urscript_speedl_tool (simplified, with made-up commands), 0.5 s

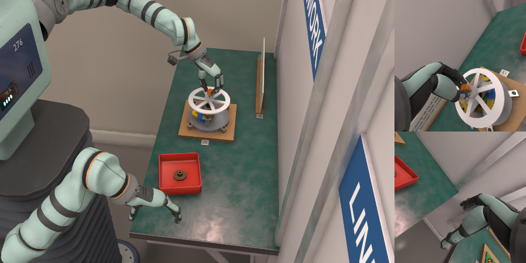R -90 765 513, 0 100 0, 100 0 3, 81, tips 13 -10 103, 18 89 104, 3 90 105. L 46 792 998, 0 100 0, -93 0 38, 12, tips 13 -26 105, 20 -50 105, 6 -50 106. Base. Camera 928, 0 70 72, 100 -1 0

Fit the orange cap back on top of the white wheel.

right: speedl(in_tool([0.000, 0.000, 0.000, 0.00, 0.00, 0.00]), a=5)
right: rq_move(0)
right: set_thumb([0.000, 0.000, 0.000])
right: set_index([0.000, 0.000, 0.000])
right: set_middle([0.000, 0.000, 0.000])
left: speedl(in_tool([0.000, 0.002, 0.014, 0.00, 0.00, 0.00]), a=5)
left: rq_move(255)
left: set_thumb([0.000, 0.000, 0.000])
left: set_index([0.000, 0.000, 0.000])
left: set_middle([0.000, 0.000, 0.000])
set_base([0.000, 0.000, 0.000])
